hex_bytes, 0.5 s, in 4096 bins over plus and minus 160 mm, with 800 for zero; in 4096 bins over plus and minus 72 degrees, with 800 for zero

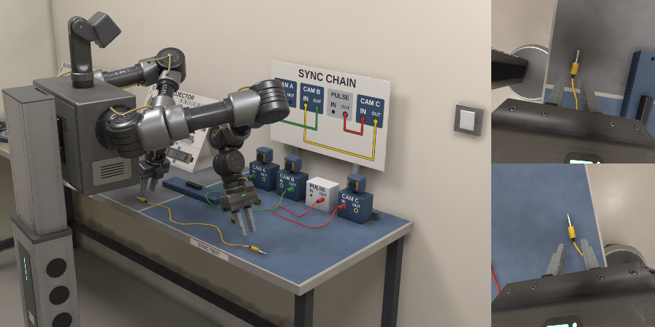R 6 865 1825, 27 93 -27, -71 0 -71, 29. L -336 864 2154, -26 93 27, 72 0 69, 29. Base. Camera 1745, 0 34 94, 100 0 0

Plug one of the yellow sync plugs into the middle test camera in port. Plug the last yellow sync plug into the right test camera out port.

8587FE8E5800800800BBB85280D8E78068007F3BB6800800800
